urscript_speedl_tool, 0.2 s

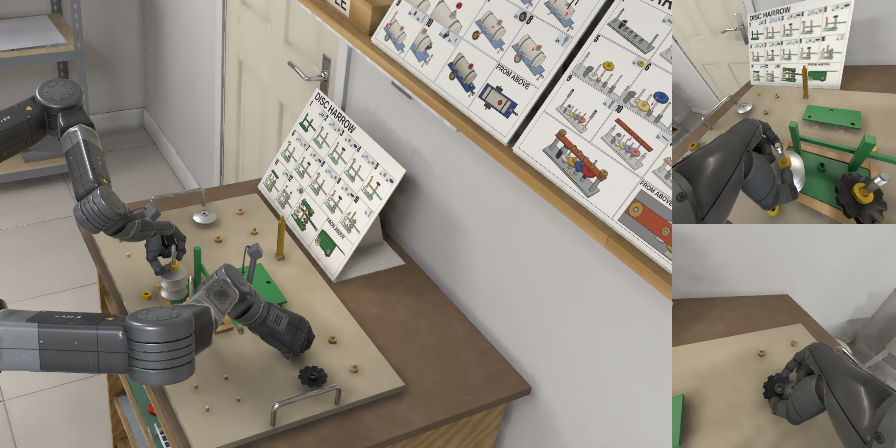R 17 1107 1199, 13 91 40, 96 -1 -29, 21, tips 15 23 124, 15 73 126, 7 44 64, -10 42 57, -22 41 52. L -234 1065 1352, 39 91 -16, -38 0 -93, 15, tips 17 -26 107, 17 -68 108, 7 -44 74, -10 -40 66, -21 -39 59. Base. Camera 1157, 5 56 82, 100 -9 0

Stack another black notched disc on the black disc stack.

speedl(in_tool([0.010, -0.002, -0.029, 0.00, 0.00, 0.00]), a=5) # right
rq_move(240) # right
set_thumb([0.003, 0.005, 0.000]) # right
set_index([0.000, 0.000, 0.000]) # right
set_middle([0.000, 0.000, 0.000]) # right
set_ring([0.000, 0.000, 0.000]) # right
set_little([0.000, 0.000, 0.000]) # right
speedl(in_tool([0.011, 0.000, -0.026, 0.00, 0.00, 0.00]), a=5) # left
rq_move(214) # left
set_thumb([0.000, 0.000, 0.000]) # left
set_index([0.000, 0.000, 0.000]) # left
set_middle([0.000, 0.000, 0.000]) # left
set_ring([0.000, 0.000, 0.000]) # left
set_little([0.000, 0.000, 0.000]) # left
set_base([0.000, 0.000, 0.00])
